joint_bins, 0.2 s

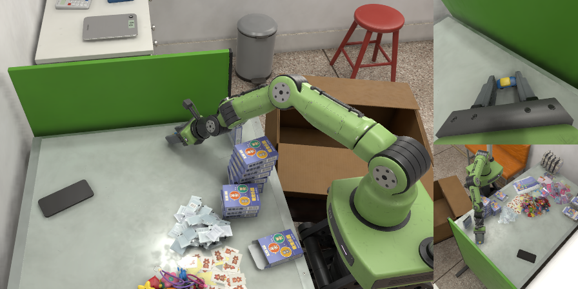R joints 58 81 29 66 10 -17 154, 505 -467 774, 58 -52 -63, -66 -75 1, 42. Torso joints 196. Camera 545 588 1836, -12 -68 -73, -99 16 1

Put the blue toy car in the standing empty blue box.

129 118 121 135 121 136 112 93 128
